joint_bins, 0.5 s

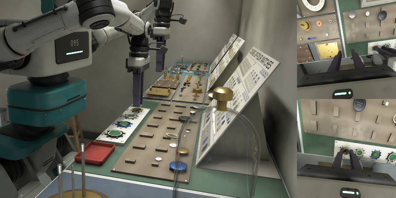R joints 114 -4 -100 92 -66 79 -94, 347 92 44, 0 -1 -100, 8 -100 1, 27. L joints 124 63 -98 114 113 -104 58, 370 291 143, 0 0 -100, 9 -100 0, 40. Torso joints 268. Base. Camera 675 -837 332, -29 92 -27, 95 31 4

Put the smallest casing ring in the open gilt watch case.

126 121 126 126 127 125 132 32 128 128 128 128 128 128 128 80 128 128 128 128
